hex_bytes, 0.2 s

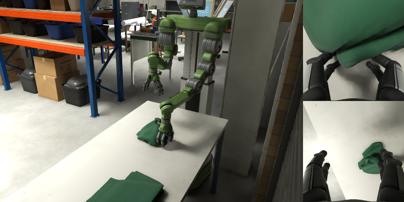R 19 685 1731, 0 100 0, 78 0 -63, 126, tips 18 -74 147, 18 74 147, -18 74 147, -18 -74 147. L 99 926 1411, -1 100 0, 63 1 78, 70, tips 18 43 147, 18 -43 147, -18 -43 147, -18 43 147. Base. Camera 1702, 0 41 91, 100 -1 0

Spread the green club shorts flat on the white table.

8008008008008008000008008008008008008008008008008008008008018047FD8008008007C38007D78008008328028008388008007D37FF800800800
